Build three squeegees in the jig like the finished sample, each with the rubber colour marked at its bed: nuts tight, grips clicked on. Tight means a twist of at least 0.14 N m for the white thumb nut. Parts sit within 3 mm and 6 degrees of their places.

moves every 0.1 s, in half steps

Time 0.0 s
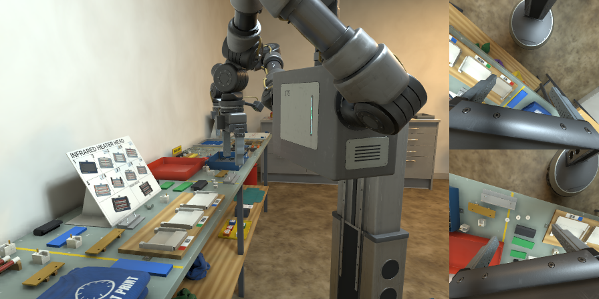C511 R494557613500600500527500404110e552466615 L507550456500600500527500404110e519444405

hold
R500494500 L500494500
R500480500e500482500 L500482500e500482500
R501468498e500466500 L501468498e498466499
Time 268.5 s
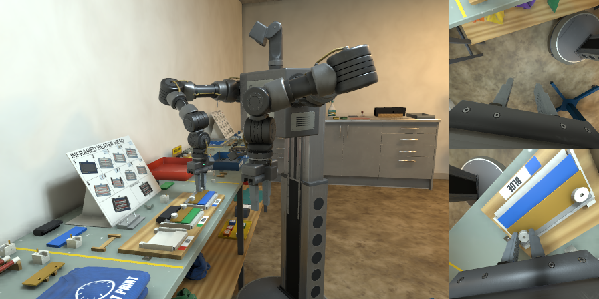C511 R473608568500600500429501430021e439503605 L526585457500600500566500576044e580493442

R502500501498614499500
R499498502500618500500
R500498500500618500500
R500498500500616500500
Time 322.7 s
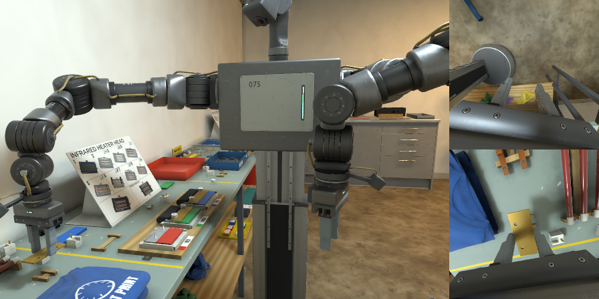C511 R389599427500600499404500529039e390502481 L559585402500600500447500415048e612489389

R608468487501554498500e507482481 L532500464
R624494486501560498500 L515500483
R629500485501562498500
R629502485501562498500 L500500500
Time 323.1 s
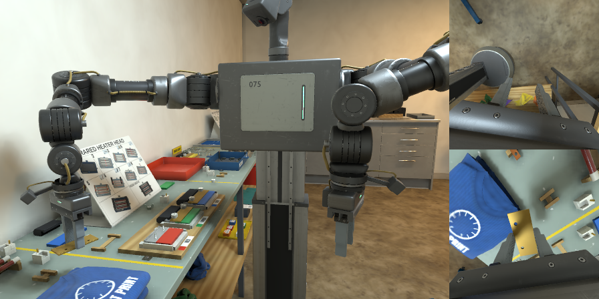C511 R412595424499600500423500564039e392500475 L564585397500600500447500415048e618489389

R633500485501562498500
R631498484500562500500e541502422
R631498484500562500500
R631498484501562498500e561488409
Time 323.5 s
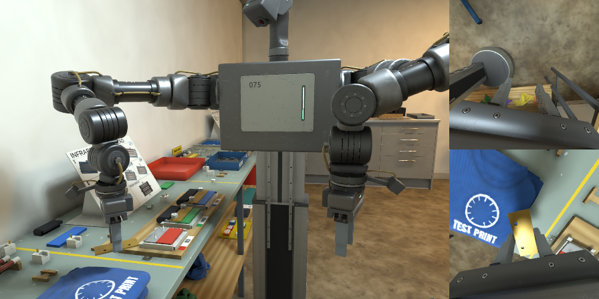C511 R439594420499600500458500591039e400501460 L564585397500600500447500415048e618489389

R631500484501562498500e574488404
R629500485500562500500e578498409 L500500500
R628500487500562500500e582508415
R629498485501562498500e592492417
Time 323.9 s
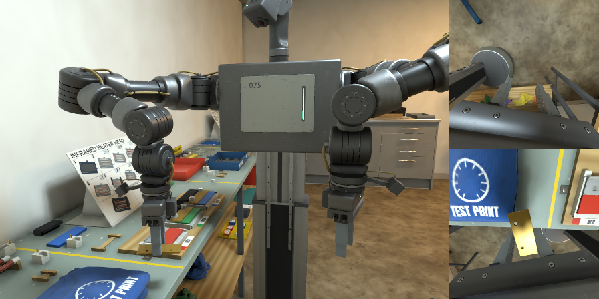C511 R466595417499600500501500600039e416501441 L564585397500600500447500415048e618489389

R629498485501562498500e606484420
R629500485500562500500e609498428
R629498485500562500500e609510438
R629496485498562499500e620496446
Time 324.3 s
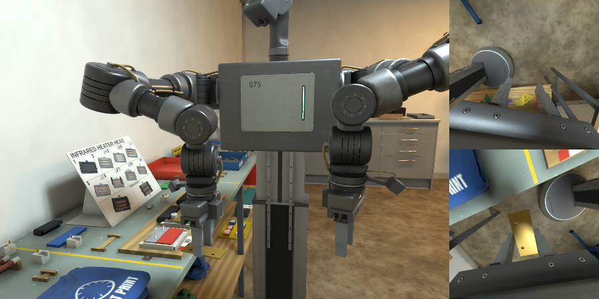C511 R492594414500600500543500590039e439500425 L564585397500600500447500415048e617489389

R624498486498560499500e621490455
R610498488501552498500e604492467
R591498490501542498500
R562500494498530499500
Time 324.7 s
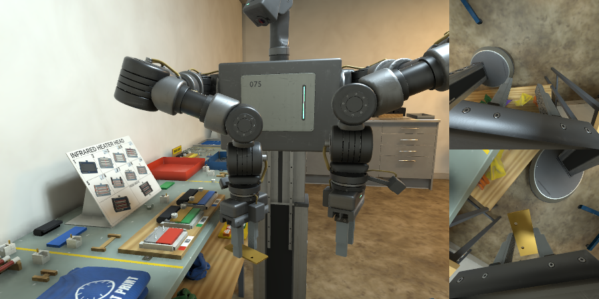C511 R515594411500600501573500568039e461499418 L564585397500600500447500415048e617488389

R539502496498520499500
R517500497500510500500
hold
hold
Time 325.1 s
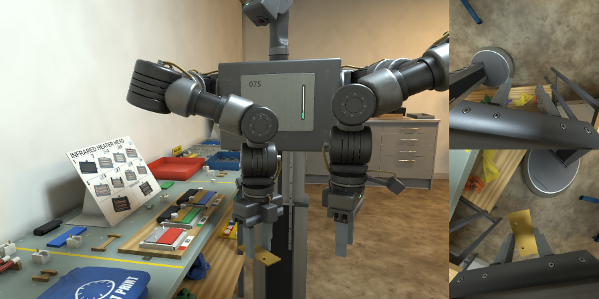C511 R521594411500600500579500561039e466500417 L564585397500600500447500415048e617489389

hold
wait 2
B500500495
B500500485
B500500473
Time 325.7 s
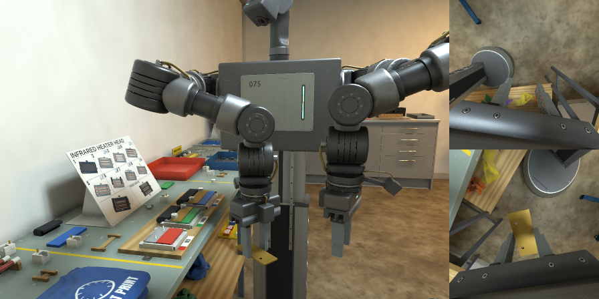C511 R518594411500600500581500559039e464500418 L561585396500600500444500417048e615489388

B500500463
R495500502 B500500454
L496500500 B500500445
B500500437
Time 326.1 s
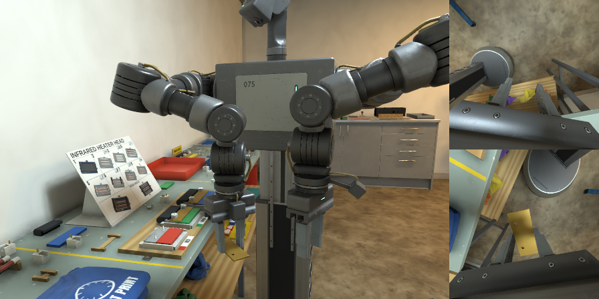C511 R503594417500600500589500546039e452500431 L543585396500600500433500426048e597489380

R499500502500502500500 B500500433
L499498502 B500500426
R499498502 B500500423
B500500421
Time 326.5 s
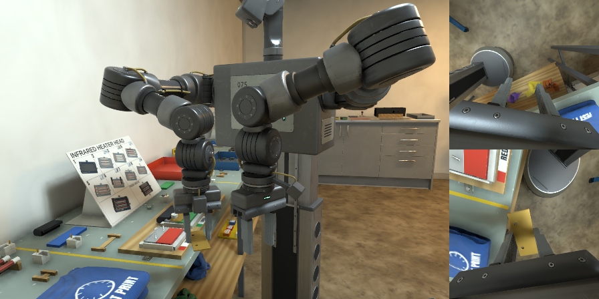C511 R482594430500600500597500524039e436500453 L516585400500600500418500443048e567489372

B500500420
R499500502 B500500422
B500500423
B500500427
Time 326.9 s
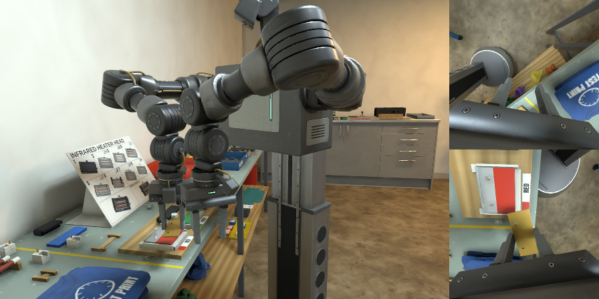C511 R464594447500600500600500501039e425500481 L491585410500600500407500464048e533489372

B500500434
B500500439
R503498499 B500500447
B500500457
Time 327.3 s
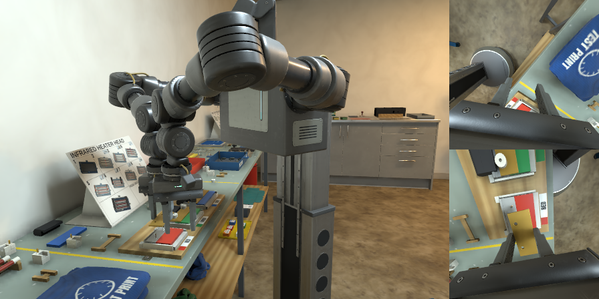C511 R454594463500600500599500484039e421500504 L474585422500600500402500480048e507489377

L503500499 B500500467
L504500497 B500500477
R502500496 B500500488
hold
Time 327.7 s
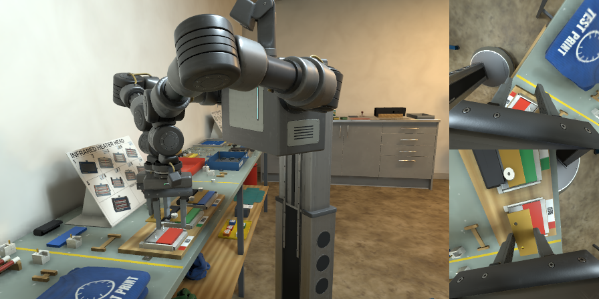C511 R451594468500600500598500478039e421500514 L469585426500600500401500486048e498489380

R502500496500498500500
L501500498
hold
hold
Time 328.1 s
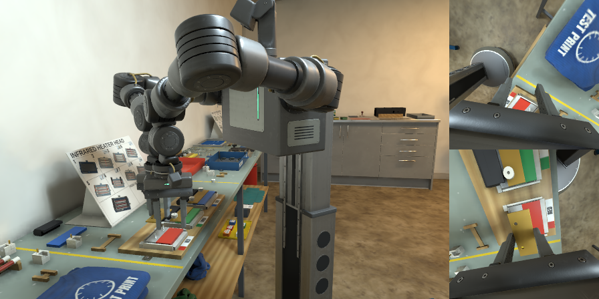C511 R451594468500600500598500479039e421500514 L469585426500600500401500486048e498489380

hold
R504524502 L515500472
R507548503 L532500442
R510552502 L545500413
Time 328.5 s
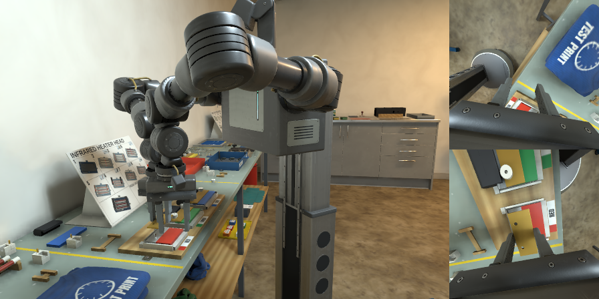C511 R452601468500600500598500479039e421504513 L473585419500600500401500486048e503489376

R506538501 L554500395
R504520500 L559500389e605496437
L560498391
R501500503 L553498401
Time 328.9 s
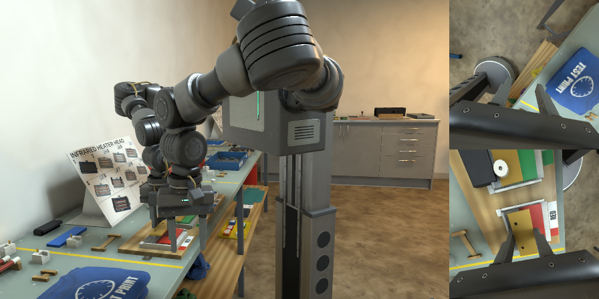C511 R453604468500600500598500479039e422508512 L484585396500600501401500486048e523489363

L549500410
L536500433
L523500456
L510500478
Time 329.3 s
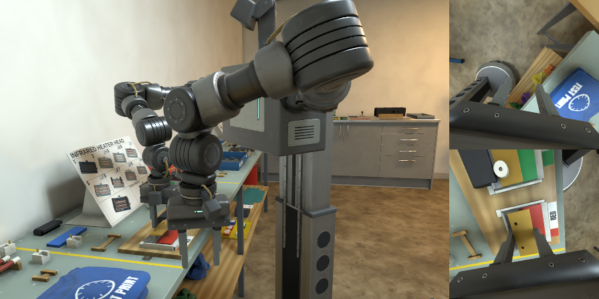C511 R453604468500600500598500479039e422508513 L491585383500600501401500486048e539490357

hold
hold
hold
hold
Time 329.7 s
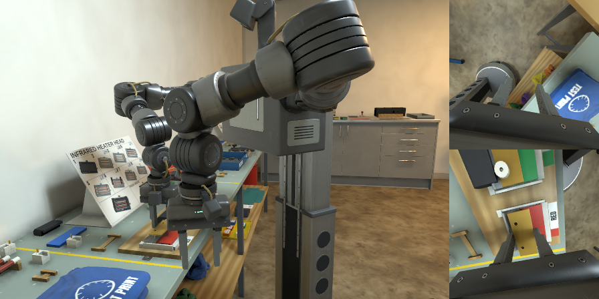C511 R453604469500600500598500479039e422508513 L491585383500600500401500486048e539490357

R501500498
R501502498
R501504498498502499500
hold
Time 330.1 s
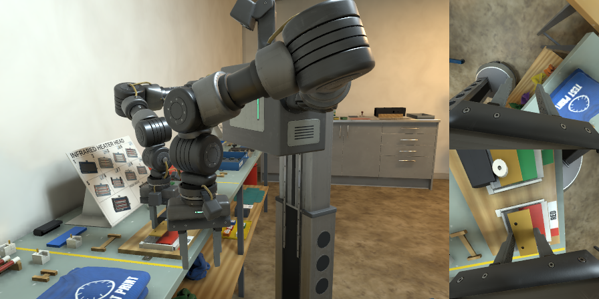C511 R453605468500600500598500478039e422509513 L491585383500600500401500486048e539490357

R500504500
R500506500
R500510500
R500512500
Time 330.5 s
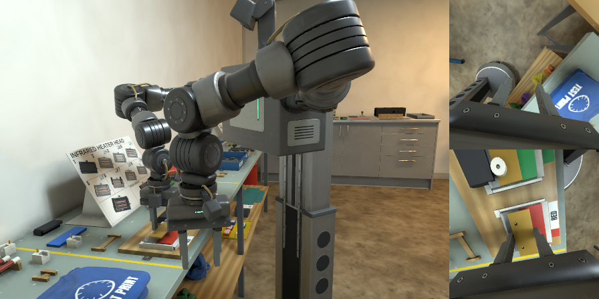C511 R453606468501600500598499478039e422510513 L491585383500600500401500486048e539490357

R500512500
R500510500
R500510500
R500512500
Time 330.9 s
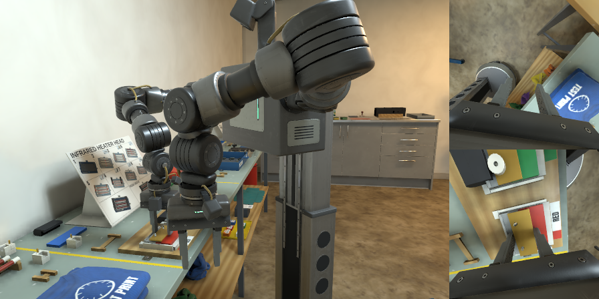C511 R453609468500600499598499478039e422512513 L491585383500600500401500486048e539490357

R500510500
hold
R500500500
hold
hold
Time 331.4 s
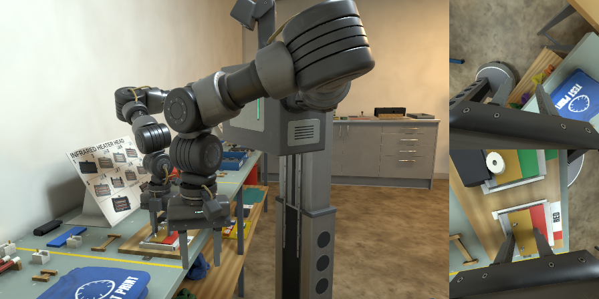C511 R453609468500600500598500478039e422512513 L491585383500600500401500486048e539490357

hold
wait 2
R500500500500500500514
R500500500500500500505
hold
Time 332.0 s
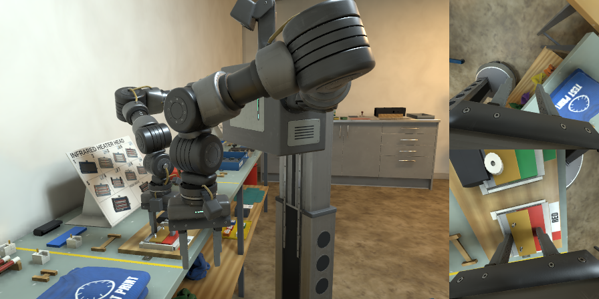C511 R453609468500600500598499478044e422513512 L491585383500600500401500486048e539490357

R495500502
hold
hold
R500486500
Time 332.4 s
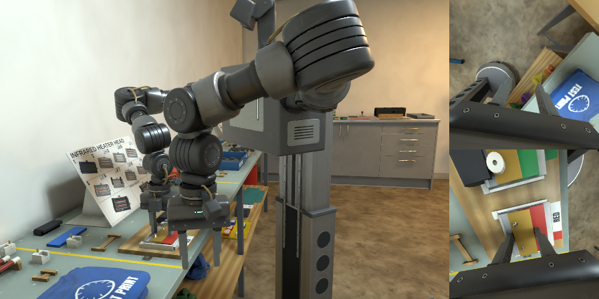C511 R453609468501600500598499478044e422512513 L491585383500600500401500486048e539490357

R500454500499496502500
R498422508500494500500
R492404527500490500500
R481412555500488500494e473414552
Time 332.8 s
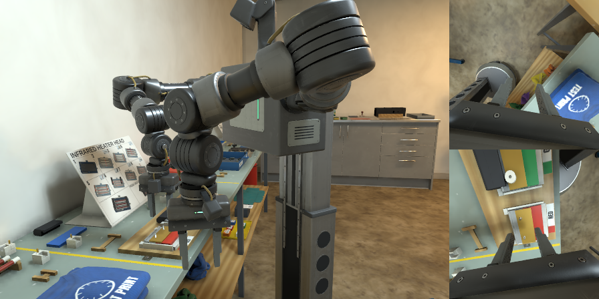C511 R452593471500600499599500483044e420503516 L491585383500600500401500486048e539490357

R468448591500486500500e466436577
R460486618502486501500
R456506630503488499500
R455508629501488498500
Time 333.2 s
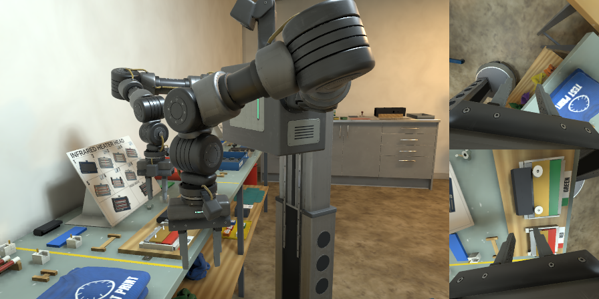C511 R444590495500600499600500492038e412495535 L491585383500600500401500486048e539490357

R455508627501488498500
R458506626502486501500e482502637
R460506627502486501500e493500642
R461508625500488500500e504502650
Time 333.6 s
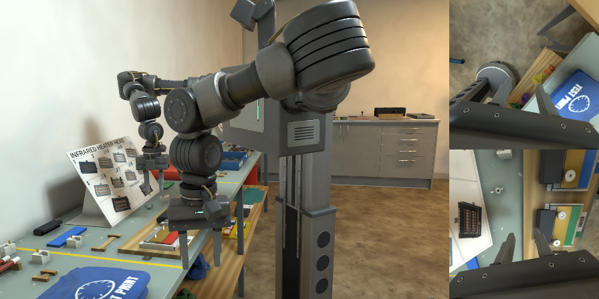C511 R435591521500600499600500502038e407496564 L491585383500600500401500486048e539490357

R458508626500488500500e517504656
R461508630502488501500e530508656
R472506630502486501500e545510654
R484508632502486501500e559510652
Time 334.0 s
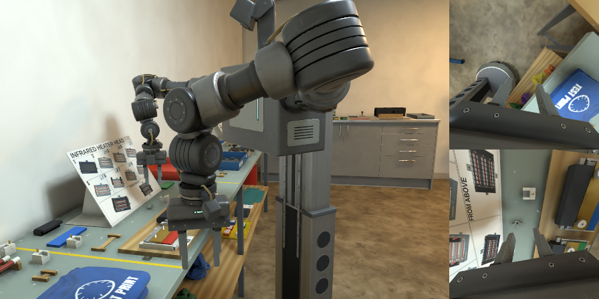C511 R428593548500600499599500511038e413497597 L491585383500600500401500486048e539490357

R495506633502486501500
R504506632502486501500
R511506631500486500500
R508506634500484500500
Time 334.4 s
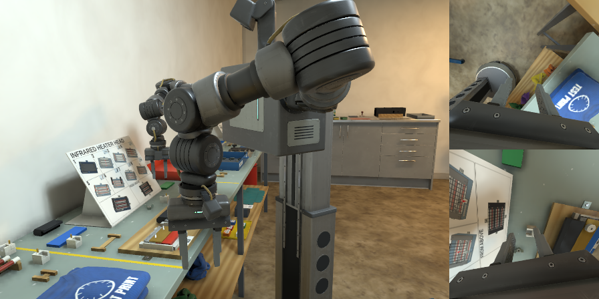C511 R429594575500600499598500521038e432501627 L491585383500600500401500486048e539490357

R495504633502484501500
R483502629502484501500
R477500628502486501500
R473498629500486500500e593512551
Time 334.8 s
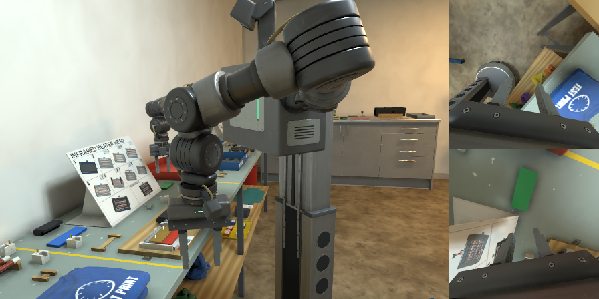C511 R426595602500600499595500532038e457507647 L491585383500600500401500486048e539490357

R471496632502484501500e576490536 Le500500500
R467488630502484501500e554472526
R460472623502486501500e532464513 Le500502500
R441464602502490501500e498462499 Le500500500
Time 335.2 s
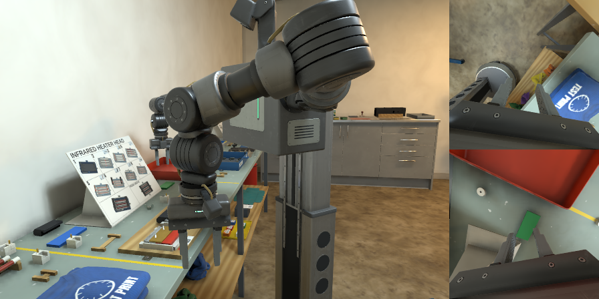C511 R419591628500600499591500542038e470503652 L491585383500600500401500486048e539490357

R406472573502494501500e451482481
R379490545502496501500
R366508530
R380530521
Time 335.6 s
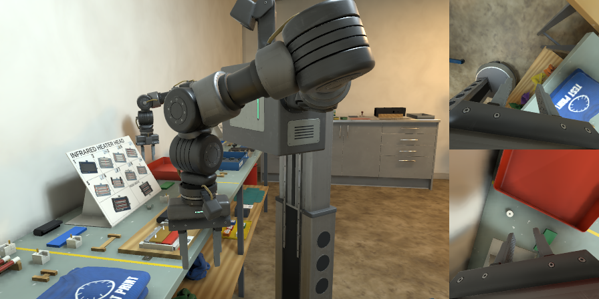C511 R396590639500600499590500544038e456503646 L491585383500600500401500486048e539490357

R415564511
R454582503
R481572498
R493548497
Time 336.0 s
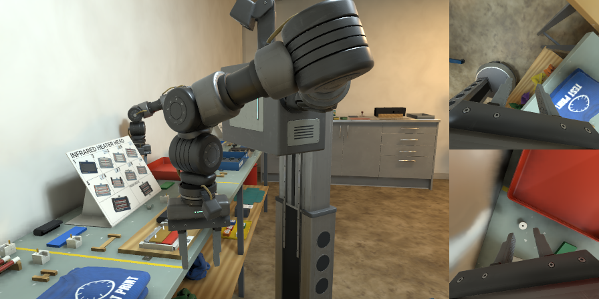C511 R388604640501600500590500544038e444510638 L491585383500600500401500486048e539490357

R497524496
hold
hold
hold
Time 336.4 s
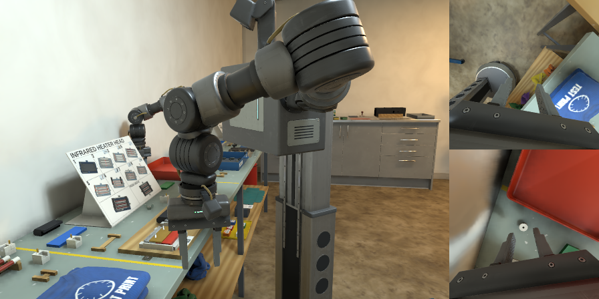C511 R388605640500600500590500544038e443511637 L491585383500600500401500486048e539490357

R499528497
R497554496
R497558496
R498544499
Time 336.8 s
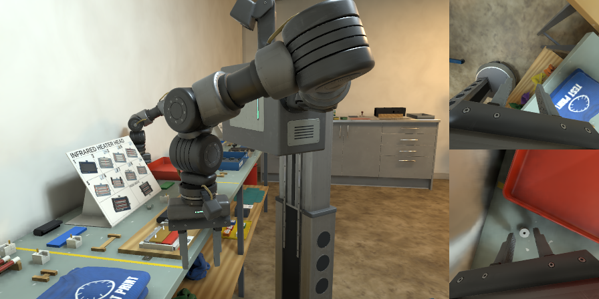C511 R387615639500600500590500544038e441515635 L491585383500600500401500486048e539490357

R500524500
R502510501
hold
hold
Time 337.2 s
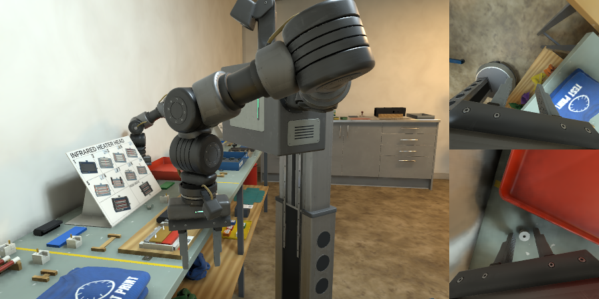C511 R387617639500600500590500544038e440516634 L491585383500600500401500486048e539490357

hold
R500500500500500500474
hold
hold
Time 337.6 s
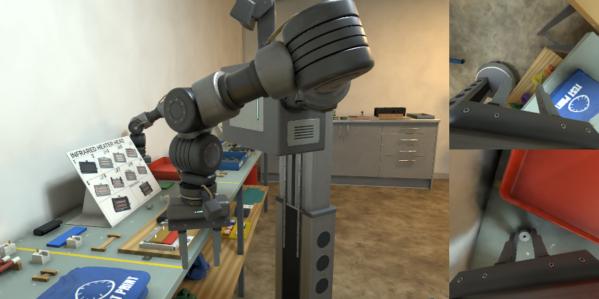C511 R387617639500600500590500544022e440516634 L491585383500600500401500486048e539490357

hold
hold
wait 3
R500464500
R503426499
